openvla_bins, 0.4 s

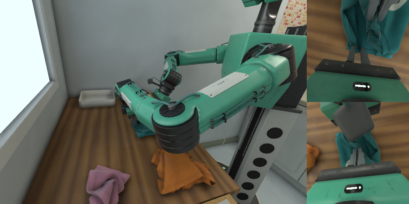R -9 57 763, -49 84 22, -34 -41 85, 4. L -101 103 774, 10 79 60, 32 55 -78, 18. Base. Camera 1227, 8 -91 -41

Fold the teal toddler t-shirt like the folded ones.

128 128 128 128 128 128 4 134 136 111 106 129 121 41 128 128 128
